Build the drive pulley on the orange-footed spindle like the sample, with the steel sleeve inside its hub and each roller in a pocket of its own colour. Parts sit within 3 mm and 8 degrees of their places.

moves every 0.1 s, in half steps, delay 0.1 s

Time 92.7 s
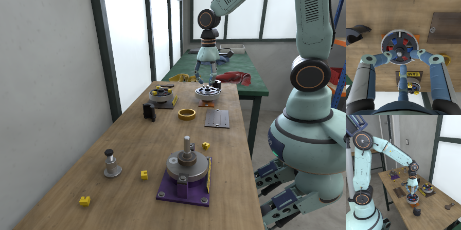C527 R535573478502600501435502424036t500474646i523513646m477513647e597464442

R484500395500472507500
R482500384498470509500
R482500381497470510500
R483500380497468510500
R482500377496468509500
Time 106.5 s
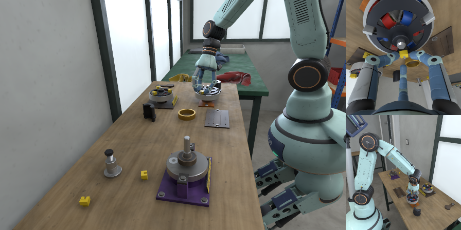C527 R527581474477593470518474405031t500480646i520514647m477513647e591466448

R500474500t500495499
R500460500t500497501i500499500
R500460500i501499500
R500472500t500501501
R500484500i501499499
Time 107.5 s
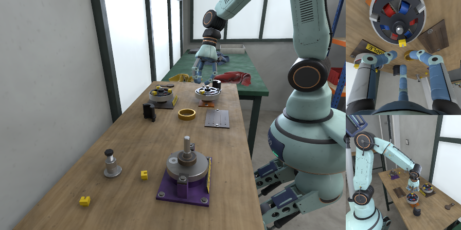C527 R527571474478593470518474405034t500476646i521513646m477513647e595464445

B502510500
B503515500
B504520501
B505523501
B505527500
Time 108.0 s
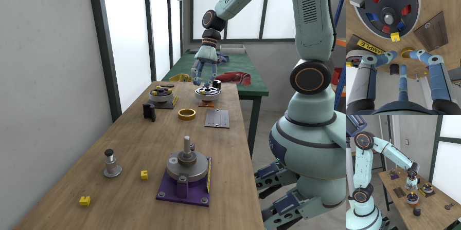C527 R526571466478593470518474405034t500476646i521513646m477513647e594464438

B506530500
B506533500
B507535500
B507536500
B507537501
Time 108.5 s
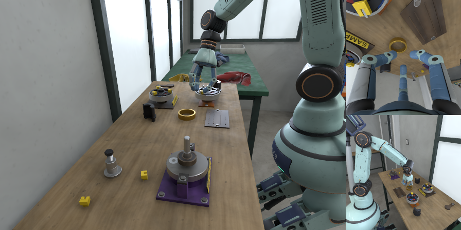C527 R522571449478593470518474405034t500476646i521513646m477513647e590464421

B507536501
B507536500
B507535500
B507534500
B506531500
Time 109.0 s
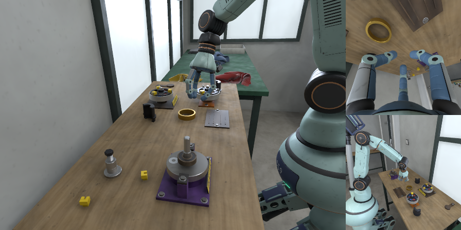C527 R518571428478593470518474405034t500476646i521513646m477513647e586464402

B505527500
B505524500
B504520500
B503516501
B502512501
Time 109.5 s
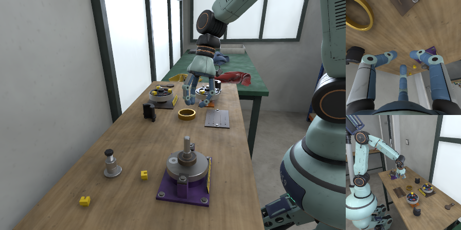C527 R515572415478593470518474405034t500476646i521513646m477513647e583464387

B501507500
hold
hold
R492500491501508498500
R480498477502520497500
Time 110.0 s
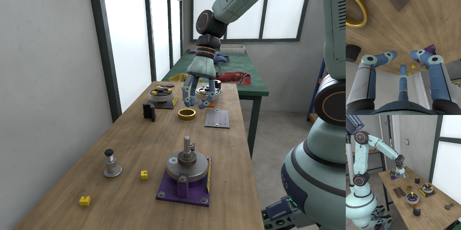C527 R514572412478593470517474405034t500476646i521513646m477513647e583464384

R462498454504538495500
R445498436505554494500
R437498428506560492500
R434500425504564491500
R430500423503568490500
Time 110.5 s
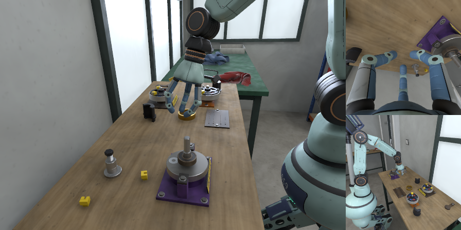C527 R501571398474596486474479406034t500476646i521513646m477513647e585464380

R429500422501568488500
R427498420501570488500
R424500415498576489500
R415500406497582488500
R414500408495582486500
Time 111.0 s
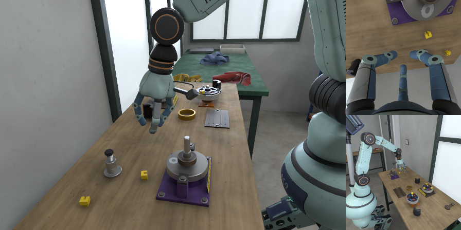C527 R480571376482598504419487443034t500476646i521513646m477513647e572468378

R413502410492582487500
R412502407490584490500
R414508411489580492500
R419522414488576493500
R428540426489568494500
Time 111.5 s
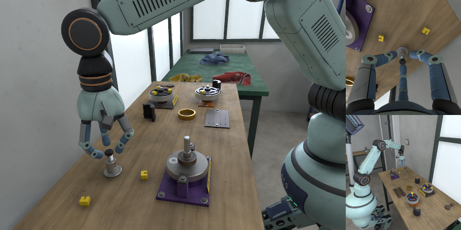C527 R457573351497600505401496516034t500476646i521513646m477513647e544486368

R445554444491552498500
R463558462493534500500
R480544483494518501500
R491528496
R499512502499502502500
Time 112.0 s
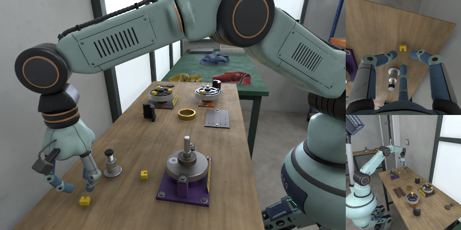C527 R446585339500600500413500550034t500476646i521513646m477513647e529506361

hold
hold
R500500500
R501506498500498500500
R504514498
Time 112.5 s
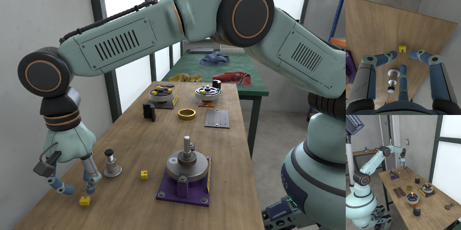C527 R446587339500600500414500550034t500476646i521513646m477513647e529506361

R503524500500498500500
R500530500
R500526500
R500516500
R500506500
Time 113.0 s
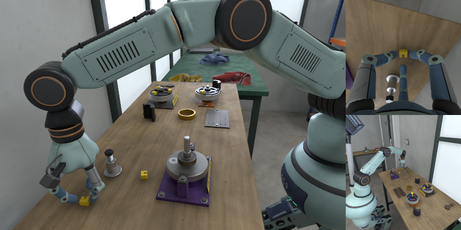C527 R446593339500600500413500549034t500476646i521513646m477513647e528507361

hold
R500500500
hold
Rt500504501i497498501
hold
Rt500504501
Rt500506500i496497499
